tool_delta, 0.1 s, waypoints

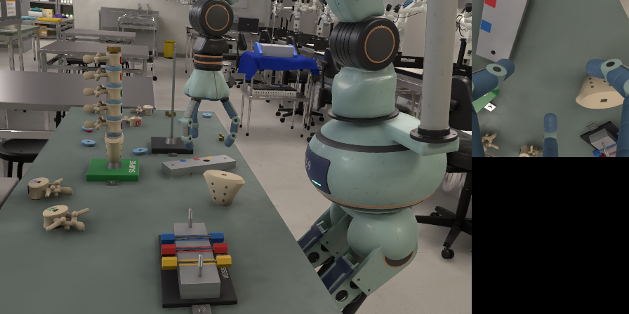R -48 270 951, 0 100 -1, 48 -1 -88, 87, tips 0 -51 147, 44 26 147, -44 26 147. Base. Camera 378, 2 31 95, 100 -8 0

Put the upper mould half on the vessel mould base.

R523454504501501496499t500500500i500501500m500501500 B500500500
